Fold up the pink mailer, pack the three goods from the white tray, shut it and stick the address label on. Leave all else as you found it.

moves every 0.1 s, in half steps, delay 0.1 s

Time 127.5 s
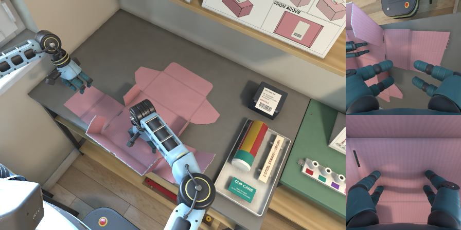C561 R487730348500600500417500556090t519446631i519552631m481553631r481447631e526666283 L424707390534591476425542551034t518525610i519475609m481475610r481525610e356655344

Rm500501500 L434564548
L447592538
Rr500500501 L469612521
L491614505
L520584485502500501500
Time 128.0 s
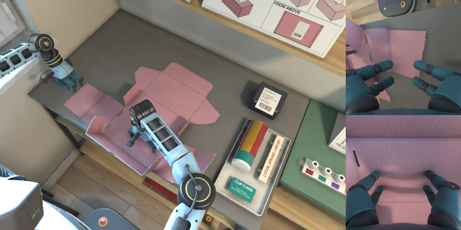C561 R487730348500600500417500556090t519445631i519552631m481553631r481446631e526666282 L413722397536590474426544551034t518525610i519475609m481475610r481525610e357658345

Ri500502500 L545540467
L555494458
L554462460
L551440463501500503500
L549426467502500505500
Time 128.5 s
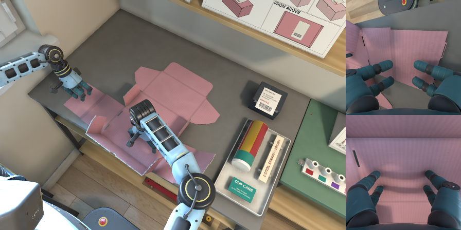C561 R487730348500600500417500556090t519445631i519552631m481553631r481446631e526666282 L422726391536590476426543551034t518525610i519475609m481475610r481525610e357660345

L549418467505500509500e499474502
L550412465508500512500e507472503
L556414461508500512500e514474508
L560418456507500509500e519472511
L569426451507502509500e530478517
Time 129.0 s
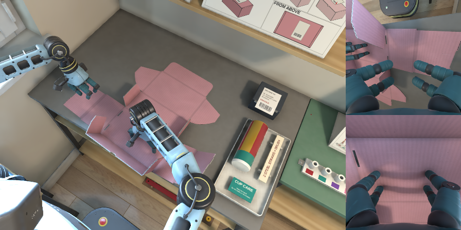C561 R487730348500600500417500556090t519445631i519552631m481553631r481446631e526665282 L432709384530593480423536553034t518525610i519475610m481475610r481525610e358655345

L575436447505502509500e537480520
L579448443505500509500e541478520
L584460441504500506500
L588472438504500506500
L589484436504500506500
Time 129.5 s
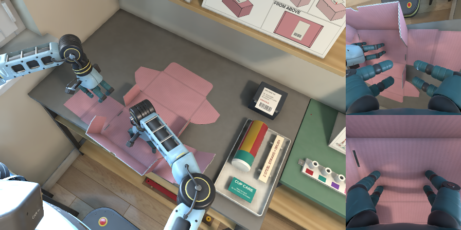C561 R487730348500600500417500556090t519445631i519552631m481553631r481446631e526666283 L448697373524596484421528554034t518525610i519475610m481475610r481525610e365651349

L586496437504500506500
L573500447504500506500
L526482481504500506500
L477456518506500507500
L443428541506500507500
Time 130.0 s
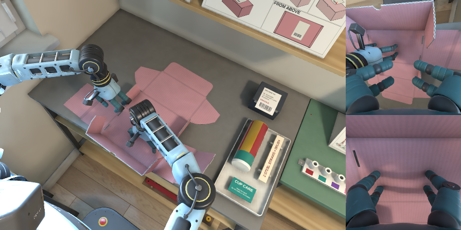C561 R487730348500600500417500556090t519446631i519552631m481553631r481447631e525666283 L461694364519597487420523555034t518525610i519475610m481475610r481525610e377648353

L438416543505500509500
L456432531
hold
hold
hold
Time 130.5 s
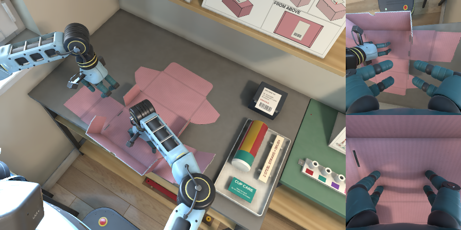C561 R487730348500600500417500556090t519446631i519552631m481553631r481447631e526666283 L451682371515598490419518556034t518525610i519475610m481475610r481525610e373644351

hold
hold
L475522518499500497500
L449542537496500494500
L428560550495500491500
L422566554493500491500
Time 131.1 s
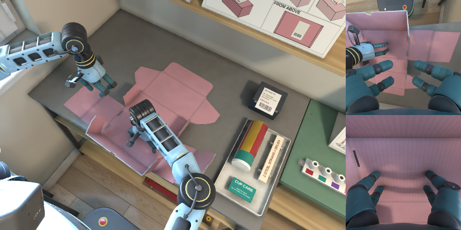C561 R487730348500600500417500556090t519446631i519552631m481553631r481447631e525666283 L448684373516598489419519556034t518525610i519475610m481475610r481525610e370646351

L422568555493500491500
L422568555493500491500
L422566555495500491500e459518478
L422568554495500491500
L426574551495500491500
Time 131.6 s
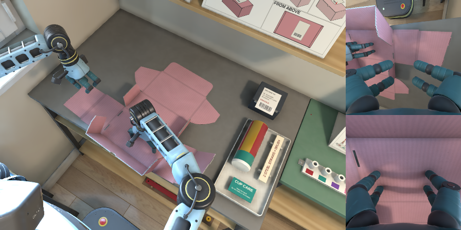C561 R487730348500600500417500556090t519446631i519552631m481553631r481447631e526666282 L431698384523596484421528555034t518525610i519475610m481475610r481525610e359652346

L432582547494500493500
L435588544494500493500
L441590542496500494500
L447596538498498495500
L457594529
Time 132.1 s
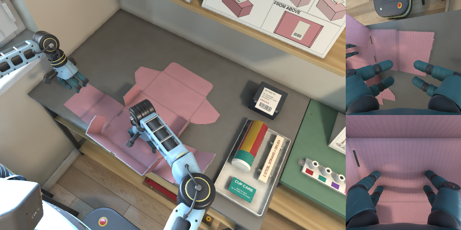C561 R487730348500600500417500556090t519446631i519552631m481553631r481446631e526666282 L417715394529593479423536553034t518525610i519475610m481475610r481525610e356656344

L472570519501500498500
L487538510
hold
hold
hold
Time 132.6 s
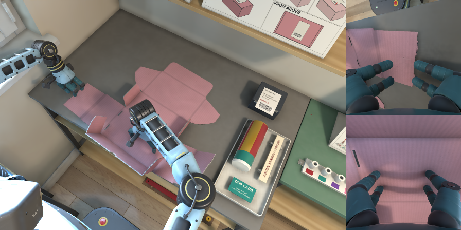C561 R487730348500600500417500556090t519446631i519552631m481553631r481446631e526666282 L411728398531593479424538553034t518525610i519475610m481475610r481525610e357659345

hold
L503512499
L503524499
L503534499
L503534499
L506524496
